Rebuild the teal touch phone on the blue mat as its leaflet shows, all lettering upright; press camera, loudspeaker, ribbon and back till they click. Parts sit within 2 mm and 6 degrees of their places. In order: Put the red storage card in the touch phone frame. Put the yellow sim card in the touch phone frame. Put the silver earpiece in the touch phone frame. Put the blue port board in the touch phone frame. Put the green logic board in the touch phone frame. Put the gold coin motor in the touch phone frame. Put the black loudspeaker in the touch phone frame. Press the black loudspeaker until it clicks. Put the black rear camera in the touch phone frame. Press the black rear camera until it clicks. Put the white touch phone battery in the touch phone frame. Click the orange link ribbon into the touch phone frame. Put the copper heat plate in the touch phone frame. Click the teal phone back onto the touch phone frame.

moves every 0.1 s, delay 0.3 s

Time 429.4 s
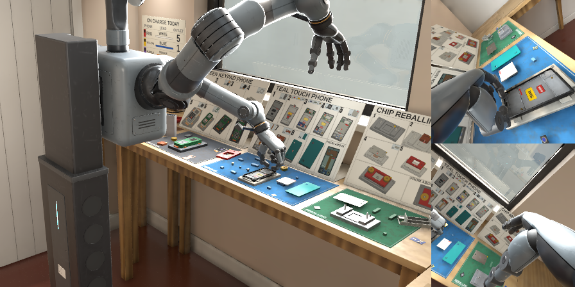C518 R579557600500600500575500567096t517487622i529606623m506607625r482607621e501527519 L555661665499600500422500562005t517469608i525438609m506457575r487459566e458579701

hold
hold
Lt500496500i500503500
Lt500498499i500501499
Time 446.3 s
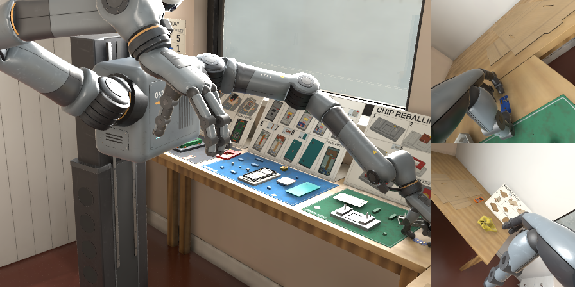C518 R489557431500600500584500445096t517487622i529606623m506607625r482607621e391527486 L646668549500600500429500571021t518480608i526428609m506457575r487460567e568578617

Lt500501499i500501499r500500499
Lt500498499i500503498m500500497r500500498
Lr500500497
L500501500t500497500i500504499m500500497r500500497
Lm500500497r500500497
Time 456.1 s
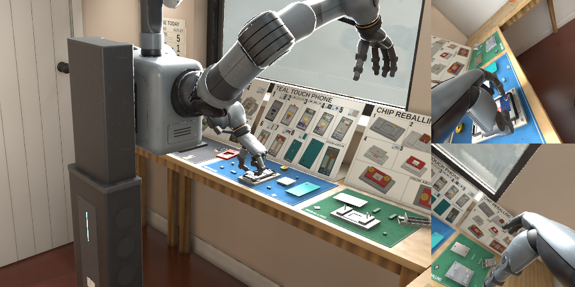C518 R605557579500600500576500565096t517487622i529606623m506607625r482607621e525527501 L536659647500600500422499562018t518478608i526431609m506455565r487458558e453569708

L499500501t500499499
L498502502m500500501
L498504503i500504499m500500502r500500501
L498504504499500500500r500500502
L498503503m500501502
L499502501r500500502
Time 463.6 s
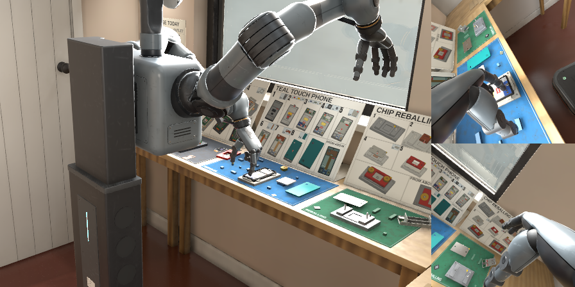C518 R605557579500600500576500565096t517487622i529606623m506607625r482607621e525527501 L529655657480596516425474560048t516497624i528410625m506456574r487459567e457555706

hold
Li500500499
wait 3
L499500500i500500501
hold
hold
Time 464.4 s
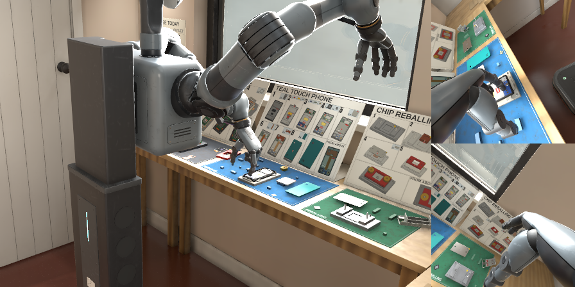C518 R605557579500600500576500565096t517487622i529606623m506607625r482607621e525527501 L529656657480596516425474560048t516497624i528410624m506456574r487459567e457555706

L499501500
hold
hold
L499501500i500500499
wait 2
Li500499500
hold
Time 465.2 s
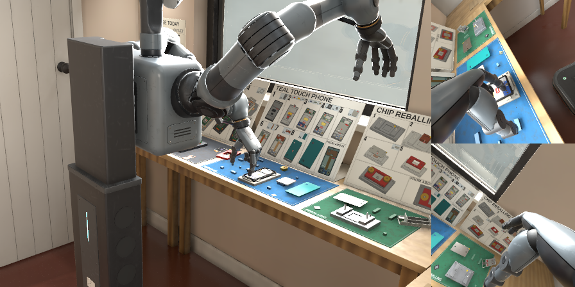C518 R605557579500600500576500565096t517487622i529606623m506607625r482607621e525527501 L528656657480597516424474560047t516497624i527411625m506456574r487459567e457556706

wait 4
L500501501i500499501
hold
L501501501500500500500
hold
L500501500
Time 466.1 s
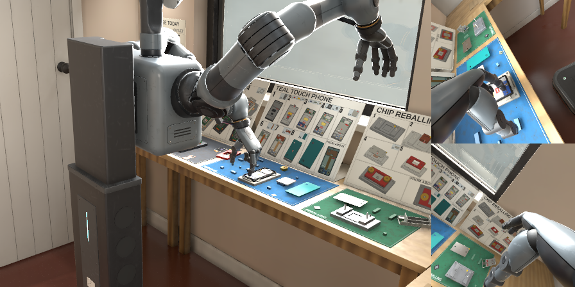C518 R605557579500600500576500565096t517487622i529606623m506607625r482607621e525527501 L528656657480597516425474560048t516497624i527410625m506456574r487459567e457556706

Li500499499
hold
hold
hold
hold
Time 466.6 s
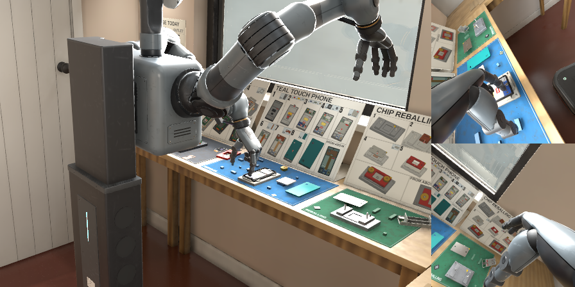C518 R605557579500600500576500565096t517487622i529606623m506607625r482607621e525527501 L528656657480597516424475560048t516497624i527410625m506456574r487459567e457556706

hold
hold
L500501501
Li500500501
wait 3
Li500500499
hold
L499499500
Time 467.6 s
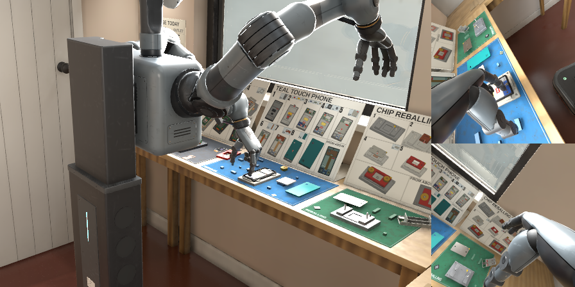C518 R605557579500600500576500565096t517487622i529606623m506607625r482607621e525527501 L528656657480597516424475560048t516497624i527410626m506456574r487459567e457556706

L499496500
L500494501500500500500
L501494501499500499500
L500492502497500496500
L499490504494500493500
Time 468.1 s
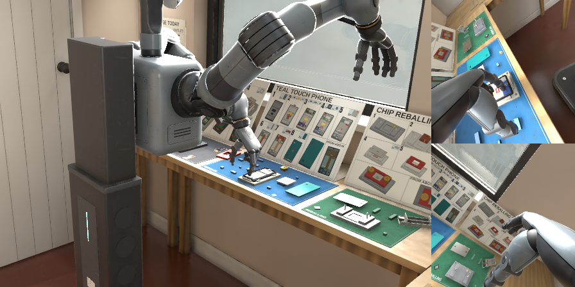C518 R605557579500600500576500565096t517487622i529606623m506607625r482607621e525527501 L528655657480597516425474560048t516497624i527410625m506456574r487459567e456555706

L499490507492500491500
L500491508491500490500
L500493507492500491500
L500495505495500493500
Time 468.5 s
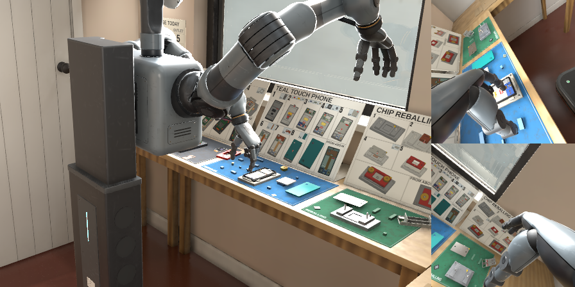C518 R606557579500600500576500565096t517487622i529606623m506607625r482607621e525527501 L529652658485598512423481561048t516497624i528410625m506456574r487459567e452554708

L500498502497500497500
L500499500
hold
hold
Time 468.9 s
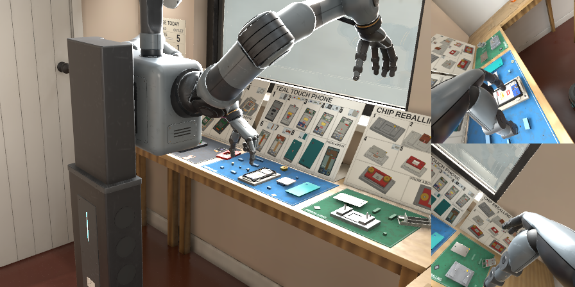C518 R605557579500600500576500565096t517487622i529606623m506607625r482607621e525527501 L529649661499600501422498562048t516497624i528410625m506456574r487459567e442555710

L498490504500499500500t501499498i500502497
L495478510500497500500t501495494i500508490
L489467521500494500500t500489485i499512485
L483465531500490500500t500489486i499511488e460477498
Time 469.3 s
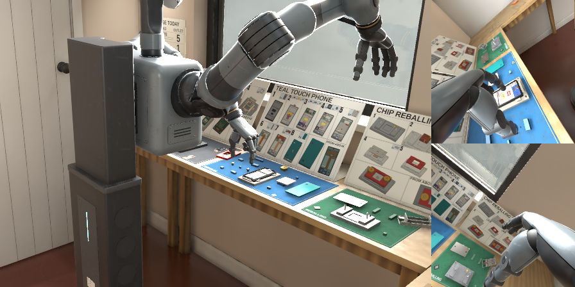C518 R605557579500600500576500565096t517487622i529606623m506607625r482607621e525527501 L529648661499600500422499562048t516497624i528410625m506456574r487459567e442555710

L476477542500486500500t500490490i499510494e452484497
L470492550500484500500t500490497i499510499e450493495
L467500553500483501500t500489499i500505500
L466500553499482501500t500491500i500505500
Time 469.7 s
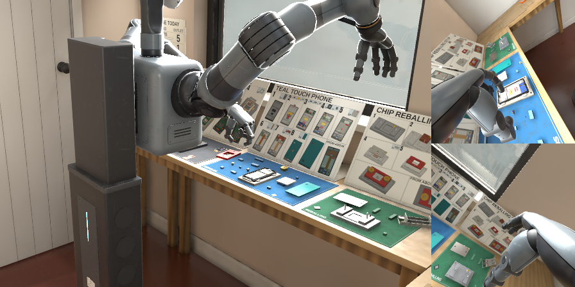C518 R606557579500600500576500565096t517487622i529606623m506607625r482607621e525527501 L525636669500600500416500555030t517486611i527423610m506456575r487459567e430548710

L465500551500482500500t500501500i500502499
L464500550500483500500t500497498i499510496m500500498r500500498
L462500549500483500500t500502500i500502500m500500501r500501500
L462500548500482501500t500498500m500500501
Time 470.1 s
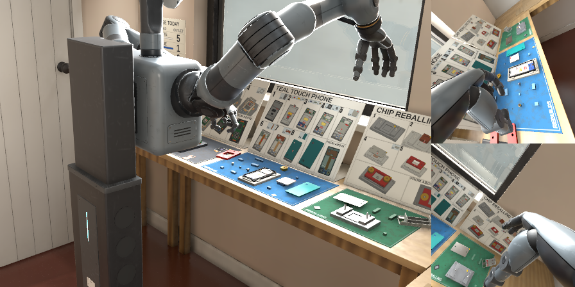C518 R605557579500600500576500565096t517487622i529606623m506607625r482607621e525527501 L510634691500600499405500532013t517474608i526432609m506456575r487459567e409546706

L461500548500482501500t501497499i500502500m500500501
L460500547500482500500t501489496i499511495m500500497r500500498
L459500547501482500500t500499500i500501500m500499500r500499500
L459500546501482501500t499502502i500495503m500500501
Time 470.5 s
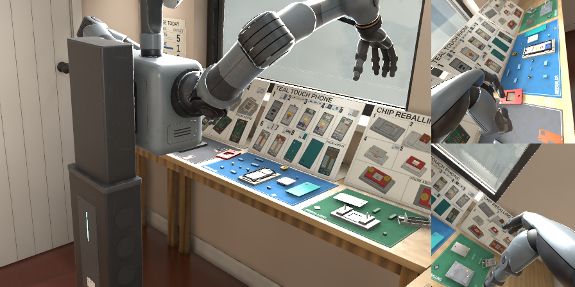C518 R605557579500600500576500565096t517487622i529606623m506607625r482607621e525527501 L494634712500600499400500506011t517474607i525437608m506456575r487460566e392546698

L459500546500481501500
L458500545500481500500r500500501e486503487
L458500545500481500500
L458500545500481500500t500501500
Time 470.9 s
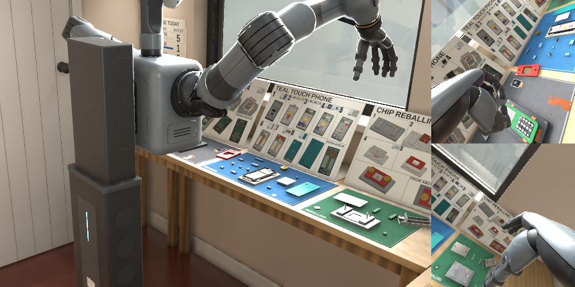C518 R605557579500600500576500565096t517487622i529606623m506607625r482607621e525527501 L476634731500600500402500479005t518469606i525439608m506456574r487460566e382546690

L456500544500480500500
L457500544501480500500
L457500545501480501500
L458503543500480501500
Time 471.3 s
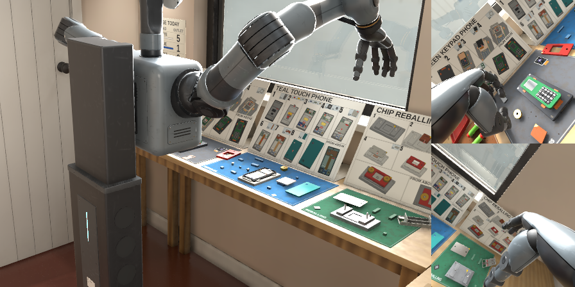C518 R605557579500600500576500565096t517487622i529606623m506607625r482607621e525527501 L457634751500600499412500452009t517471608i525436609m506456575r487460567e377546686

L464517538500482500500
L471534531501485500500
L479545523501490501500
L485548516501493501500
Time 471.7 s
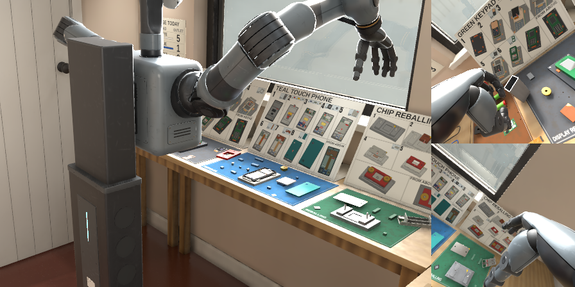C518 R605557579500600500576500565096t517487622i529606623m506607625r482607621e525527501 L437635769500600499431500428009t517472608i525436609m506456575r487460567e377546686

L491539510501495500500
L495526506
L497512503500499500500
hold
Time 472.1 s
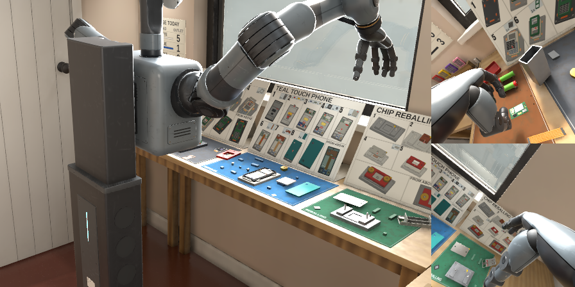C518 R605557579500600500576500565096t517487622i529606623m506607625r482607621e525527501 L427652780500600500445499417009t517472608i525436609m506456575r487460567e386549695

hold
hold
L502503501501500500500
L505507500
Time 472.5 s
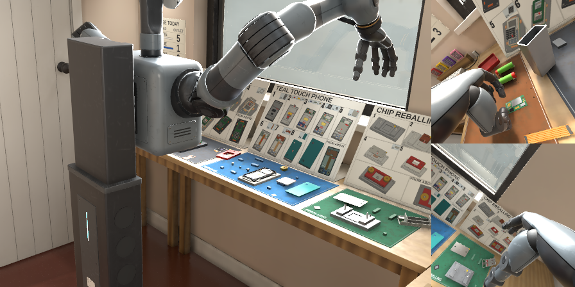C518 R605557579500600500576500565096t517487622i529606623m506607625r482607621e525527501 L425658781500600500447500415009t517472608i525436609m506456575r487460567e389552698

L507510499500500500500e498511502
L506511499e495515501
L503512498e494516500
L503509499
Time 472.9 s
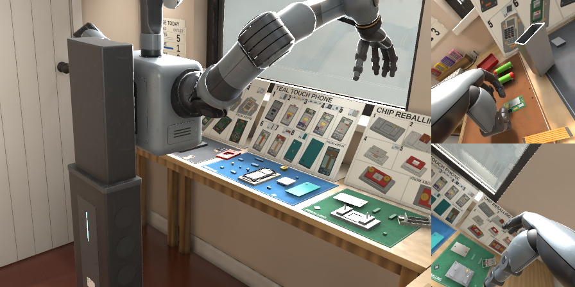C518 R605557579500600500576500565096t517487622i529606623m506607625r482607621e525527501 L427660781500600500446500416009t517472608i525436609m506456575r487460567e390553699

L501506500
L501502501
L500501500
hold
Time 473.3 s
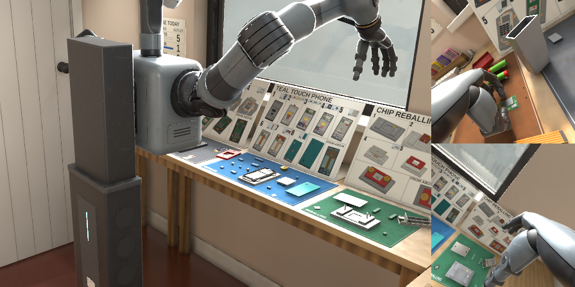C518 R605557579500600500576500565096t517487622i529606623m506607625r482607621e525527501 L428665781500600500446500416009t517472608i525436609m506456575r487460567e388558699

L499500500
hold
L500501501
L501501501
L501501500
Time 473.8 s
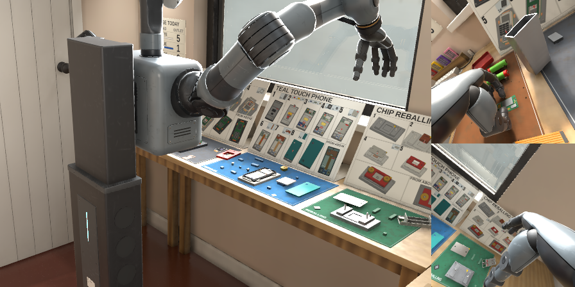C518 R605557579500600500576500565096t517487622i529606623m506607625r482607621e525527501 L429665781500600500446500416009t517472608i525436609m506456575r487460567e388559699

L500502500
L500502500
hold
L500500500
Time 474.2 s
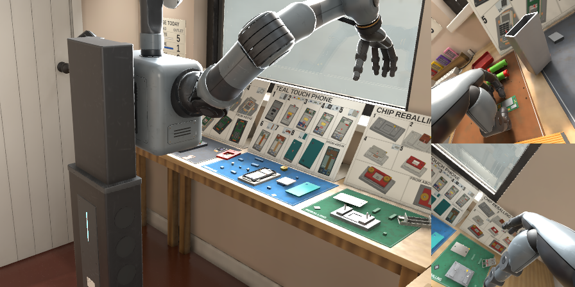C518 R605557579500600500576500565096t517487622i529606623m506607625r482607621e525527501 L429665781500600500447500415009t517472608i525436609m506456575r487460567e388560699

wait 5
Lt500496500i499504499
Lt500495500i499506499
L500499500
Li499505500
Lt500498500i499504500
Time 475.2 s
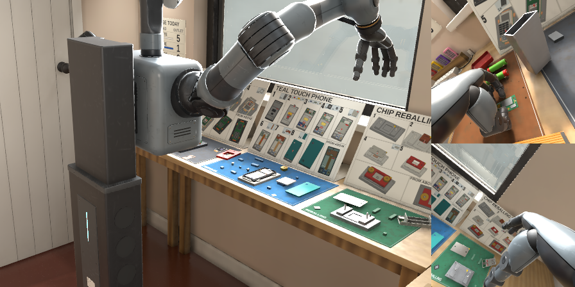C518 R605557579500600500576500565096t517487622i529606623m506607625r482607621e525527501 L429666781500600500446500416008t517471607i525437609m506456575r487460567e388560699

Lt500498500i499504500
Lt500497500i499505500
Lt500496500
Lt500496500i500503500
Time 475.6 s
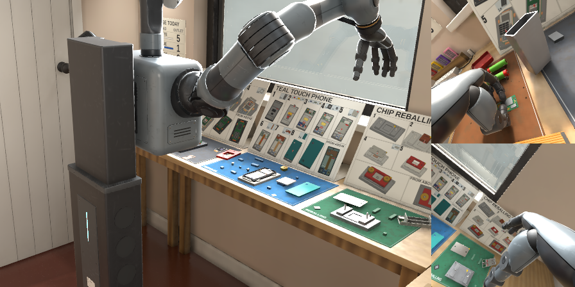C518 R605557579500600500576500565096t517487622i529606623m506607625r482607621e525527501 L429666781500600500447500415000t517467607i525444609m506456575r487460567e388560699

Lt500496500
Lt500495500
Lt500500499
Lt501498498i500503498m500500499r500500499
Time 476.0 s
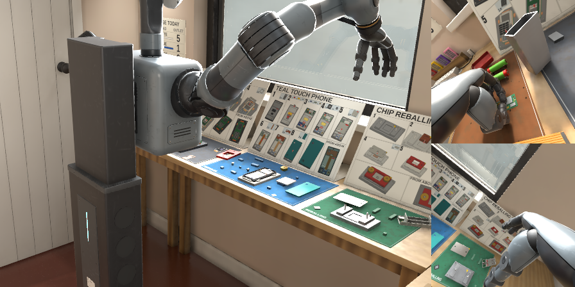C518 R605557579500600500576500565096t517487622i529606623m506607625r482607621e525527501 L429665781500600500447500416000t517463608i524449609m506456575r487460567e388560699

Lt501496498i500505498m500500497r500500497
hold
Lm500500497r500500497
Li500503498m500500497r500500497
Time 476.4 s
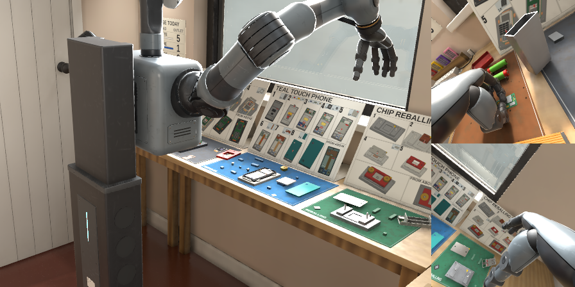C518 R605557579500600500576500565096t517487622i529606623m506607625r482607621e525527501 L429665781500600500447500416000t517461607i524450608m506456574r487460566e388560699

Lm500500497r500500497
Lt501496498m500500497r500500497
Lm500500497r500500497
Lm500500497r500499498
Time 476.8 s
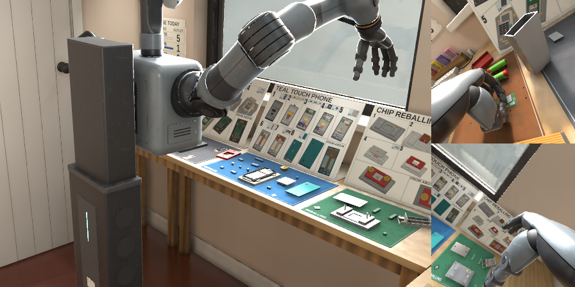C518 R605557579500600500576500565096t517487622i529606623m506607625r482607621e525527501 L429665781500600500447500416000t517461608i524451609m506456570r487459562e388560699

hold
Lm500499498r500499499
Lt501497498i500502498
L500499500t501501499i500497499m500500502r500500502
L501499500t501508500i501490500m500500506r500501505
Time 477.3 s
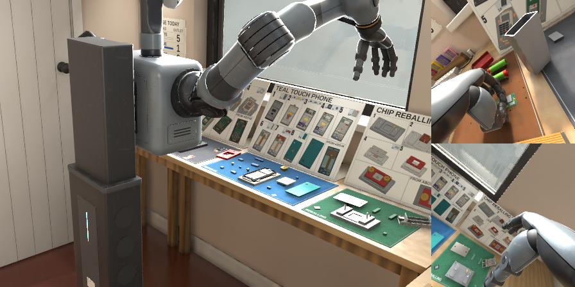C518 R605557579500600500576500565096t517487622i529606623m506607625r482607621e525527501 L429666781500600500447500416000t517460607i524451609m506456566r487458559e388560699

L502499501500501500500t500511502i501486501m500500506r500502507
L503500501500503500500t500509501m500500506r500501506e509496505
L503500502500503499500m500501505e513491507
L502498503500503500500e514491506
L501499501m500500501e509494504
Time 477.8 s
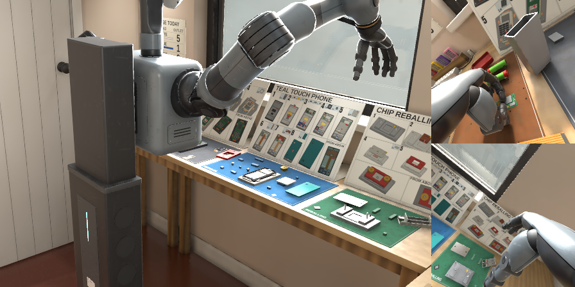C518 R605557579500600500576500565096t517487622i529606623m506607625r482607621e525527501 L429665781500600500446500416002t517467607i525441608m506456570r487460563e388560699

Le503499502
hold
hold
hold
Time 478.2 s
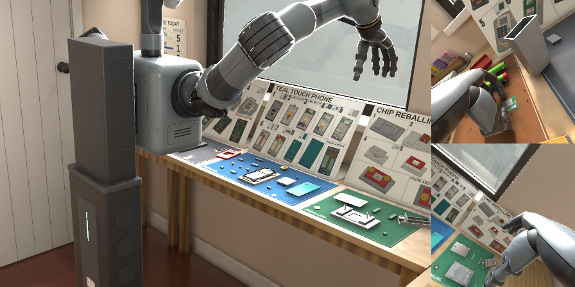C518 R606557579500600500576500565096t517487622i529606623m506607625r482607621e525527501 L430665782500600500443500418009t517471608i526436609m506456575r487460567e393557702

hold
hold
hold
L499501500
hold
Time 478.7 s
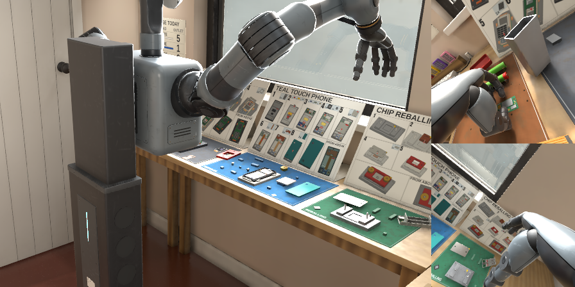C518 R605557579500600500576500565096t517487622i529606623m506607625r482607621e525527501 L430665782500600500443500418009t517472608i526436609m506456575r487460567e393557702

L500502500
hold
L500501500
hold
L500501500
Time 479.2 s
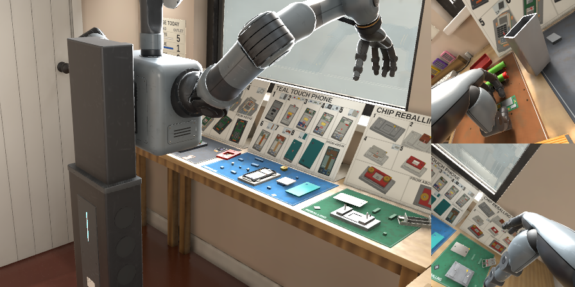C518 R605557579500600500576500565096t517487622i529606623m506607625r482607621e525527501 L430666782500600500443500418009t517472608i526436609m506456575r487460567e393557702

L500501500
L500501500
L500500500
hold
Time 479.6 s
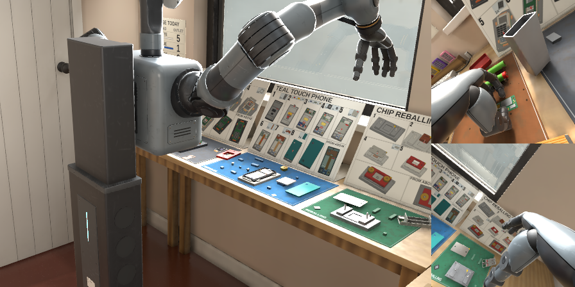C518 R605557579500600500576500565096t517487622i529606623m506607625r482607621e525527501 L430666782500600500443500418009t517472608i526436609m506456575r487460567e393558702

hold
hold
hold
hold
Lt500496500i500505500
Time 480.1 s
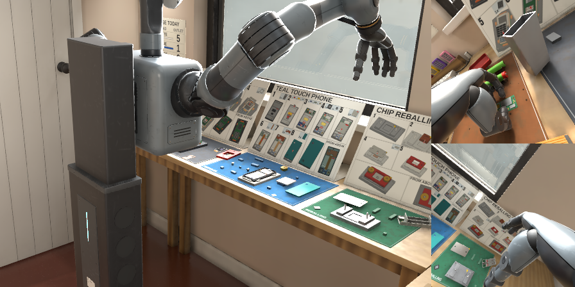C518 R605557579500600500576500565096t517487622i529606623m506607625r482607621e525527501 L430666782500600500443500418009t517472608i526436609m506456575r487460567e393558702

Lt500495500
Lt500496500i500505500
Li500505500
Lt500499500i500505500
Lt500503500i500501500
Lt500499499i500502498m500500499r500500499
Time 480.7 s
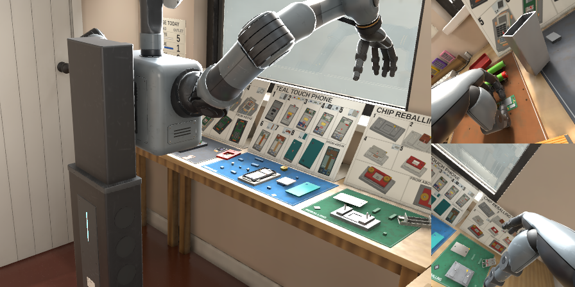C518 R605557579500600500576500565096t517487622i529606623m506607625r482607621e525527501 L430666782500600500443500418002t517467608i525441609m506456575r487460567e393558702

Lt501497498i500503497m500500497r500500497
Lt501495499i500505498
Lm500500497r500500497
Lm500500497r500500497
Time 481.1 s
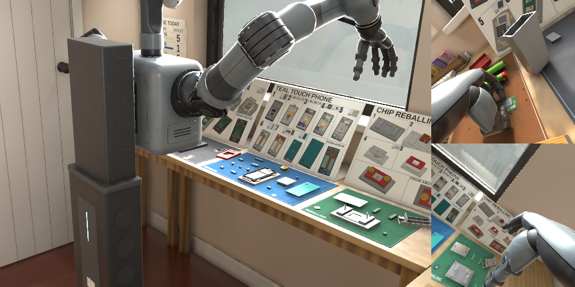C518 R605557579500600500576500565096t517487622i529606623m506607625r482607621e525527501 L430666782500600500443500418002t517468607i525443609m506456574r487460566e393558702

Lm500500497r500500497
L500500500m500500497r500500497
hold
Lm500500497r500499498
